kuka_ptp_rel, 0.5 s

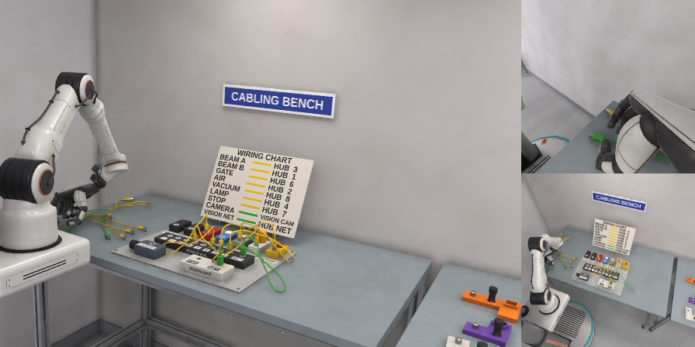R joints -21 43 99 -115 -87 103, 390 269 32, -49 -18 -85, -34 94 0, 12, tips 25 42 155, 25 91 157, 9 61 105, -14 57 94, -30 56 85. Torso joints 573. Base. Camera -794 -1199 671, 85 47 -22, 50 -87 6

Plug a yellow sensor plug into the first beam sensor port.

PTP_REL {A1 -0.35, A2 1.15, A3 3.00, A4 -0.81, A5 4.21, A6 -5.12}
GRIP(12.2)
